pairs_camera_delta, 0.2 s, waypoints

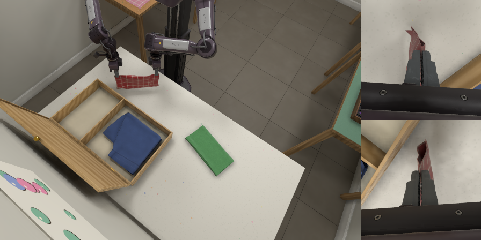R -390 -279 1239, -7 58 81, -13 -81 56, 2. L -149 -296 1269, -6 57 82, 15 81 -56, 2. Base. Camera 1208, 9 -42 -90

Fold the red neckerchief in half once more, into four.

R: position x=-20 y=+6 z=+1 rotation rx=-3.3 ry=+0.6 rz=-0.1 grip=+3 | L: position x=-19 y=+8 z=-1 rotation rx=-3.2 ry=+0.8 rz=+0.2 grip=-2 | base forward=+0 left=+0 turn_left=+0.0
